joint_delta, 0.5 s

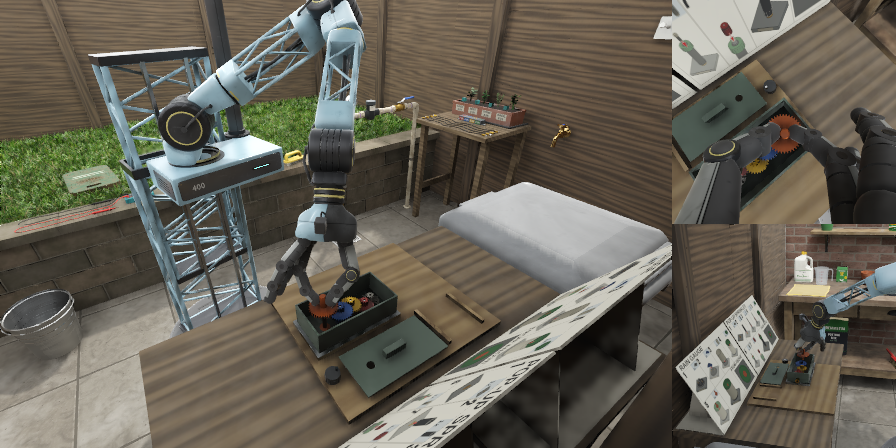R joints -59 57 -70 121 66 28 94, 686 -51 975, 30 -40 -86, -80 -60 0, 8, tips 0 -16 176, 30 96 176, 0 15 178, -30 99 175. Torso joints 546. Camera 1068 -360 1434, -63 57 -52, 69 73 -3

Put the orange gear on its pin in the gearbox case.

R506502513501510490495492t500511496i500500500m500483492r500500500
